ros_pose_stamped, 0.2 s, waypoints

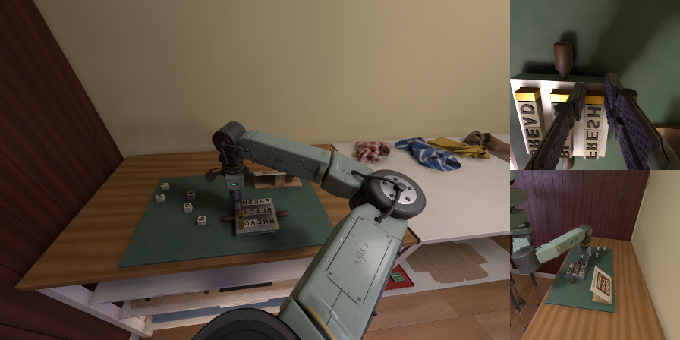R 644 8 62, 0 0 -100, 100 5 0, 24. Base. Camera 242 -10 515, 78 -9 -62, -11 -99 0
pose: {position: {x: 0.6440, y: 0.0077, z: 0.0617}, orientation: {x: -0.690, y: -0.724, z: 0.000, w: 0.000}}
gripper: {position: 0.0238}
base: {forward: 0.0000, left: 0.0000, turn_left: 0.000}

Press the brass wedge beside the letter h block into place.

pose: {position: {x: 0.6439, y: 0.0077, z: 0.0637}, orientation: {x: -0.691, y: -0.723, z: 0.000, w: -0.001}}
gripper: {position: 0.0198}
base: {forward: 0.0001, left: 0.0000, turn_left: 0.000}
